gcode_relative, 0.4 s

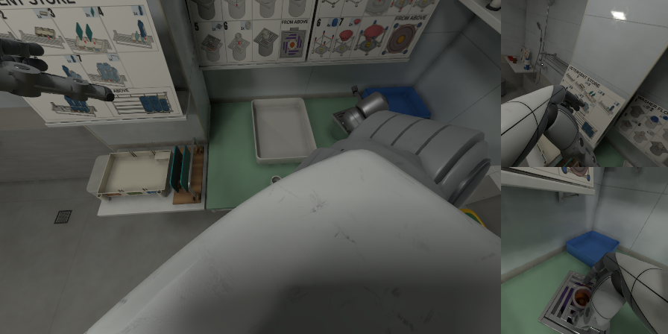R 240 -796 129, 40 -10 -91, -32 -95 -4, 40, tips 12 12 134, 16 90 136, 7 47 80, -11 43 71. L 403 -20 634, 27 -76 -59, -94 -34 0, 104, tips 9 10 133, 25 -112 135, 7 -113 135, -11 -113 131. Base. Camera 100 -45 780, 35 -32 -88, -67 -74 0

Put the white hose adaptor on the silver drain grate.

T1 G91 G1 X-2.6 Y13.1 Z25.7 A0.0 B0.0 C0.0 S37.3
T1 M100 (thumb) 1.3 6.2 -0.3
T1 M100 (index) 1.0 -7.6 0.1
T2 G91 G1 X0.1 Y-0.4 Z0.0
